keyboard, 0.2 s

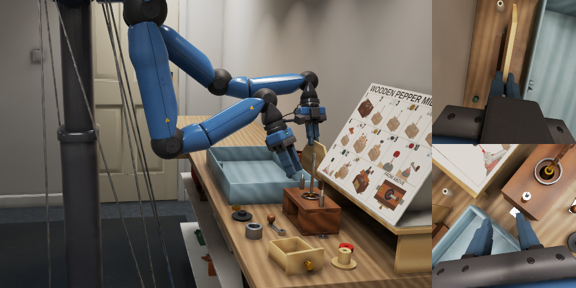R 243 390 1336, 41 88 -24, -50 0 -87, 42. L 353 364 1597, 8 91 -40, -98 1 -18, 8. Base. Camera 505, 1 23 97, 100 -2 0

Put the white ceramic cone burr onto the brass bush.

L> a5 w32 x8
